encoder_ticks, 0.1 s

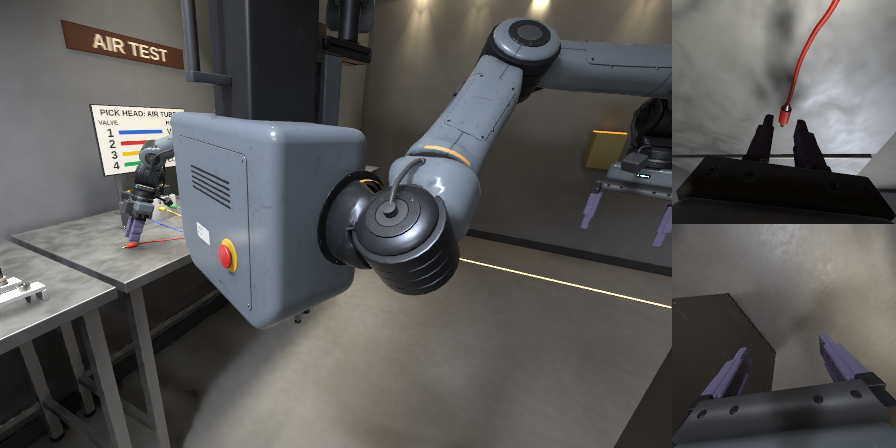R joints 133 -9 119 76 83 46 -148, 531 -408 297, 0 0 -100, 0 100 0, 94. L joints 122 50 91 104 40 22 -69, -93 695 42, -36 -3 -93, 9 -100 0, 30. Torso joints 376. Base. Camera -246 -418 470, 66 67 -35, 73 -68 7
3565,1949,3398,2908,2996,2573,359,94,3436,2621,3080,3233,2502,2296,1263,30,376,0,0,2048

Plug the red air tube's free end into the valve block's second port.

3565,1949,3398,2908,2996,2573,359,94,3425,2637,3112,3225,2483,2282,1267,30,376,0,0,2048
